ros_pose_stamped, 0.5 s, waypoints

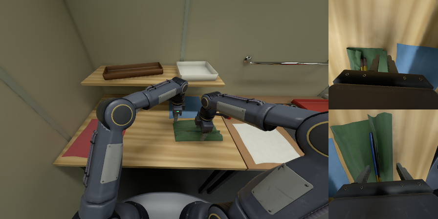R 425 -203 43, 0 0 -100, -100 0 0, 76. L 520 -70 60, 0 0 -100, 100 0 0, 22. Base. Head 0 42. Camera 56 -1 549, 74 0 -67, 0 -100 0
right_pose: {position: {x: 0.4249, y: -0.2026, z: 0.0435}, orientation: {x: -0.708, y: 0.707, z: 0.000, w: 0.001}}
right_gripper: {position: 0.0759}
left_pose: {position: {x: 0.5204, y: -0.0699, z: 0.0599}, orientation: {x: -0.708, y: -0.707, z: -0.001, w: 0.000}}
left_gripper: {position: 0.0221}
base: {forward: 0.0000, left: 0.0000, turn_left: 0.000}
head: {pan: -0.001, tilt: 0.735}

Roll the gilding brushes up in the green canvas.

right_pose: {position: {x: 0.4246, y: -0.2022, z: 0.0211}, orientation: {x: -0.708, y: 0.707, z: 0.000, w: 0.002}}
left_pose: {position: {x: 0.5203, y: -0.0700, z: 0.0599}, orientation: {x: -0.708, y: -0.707, z: -0.004, w: -0.004}}
base: {forward: 0.0000, left: -0.0005, turn_left: 0.000}
head: {pan: -0.001, tilt: 0.736}
